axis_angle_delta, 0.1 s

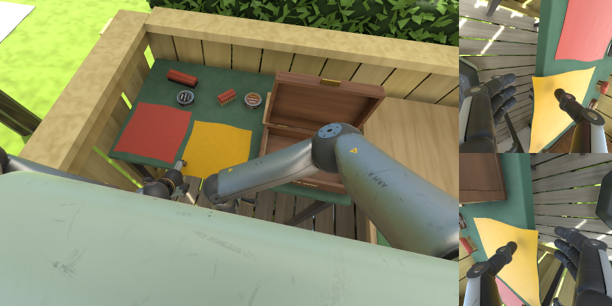R 363 54 4, 57 0 -82, -82 0 -57, 63, tips 0 -41 145, 23 40 146, 0 40 146, -23 40 146. L 364 247 6, 58 -1 -82, 82 0 58, 65, tips 0 42 145, 23 -41 147, 0 -41 147, -23 -41 147. Base. Head 12 64. Camera 112 14 796, 43 9 -90, 21 -98 0

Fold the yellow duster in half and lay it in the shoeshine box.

right position: 2.2 0.0 -0.2; rotation: 0.79 -0.60 0.09 0.1; gripper: 5.3; thumb: 0.0 0.5 0.0; index: 0.0 -0.5 0.0; middle: 0.0 -0.5 0.0; ring: 0.0 -0.5 0.0
left position: 2.4 0.0 -0.2; rotation: -0.89 0.21 -0.40 0.1; gripper: 5.5; thumb: 0.0 -0.5 0.0; index: 0.0 0.5 0.0; middle: 0.0 0.5 0.0; ring: 0.0 0.5 0.0
base: 0.0 0.0 0.0
head: 0.1 0.0
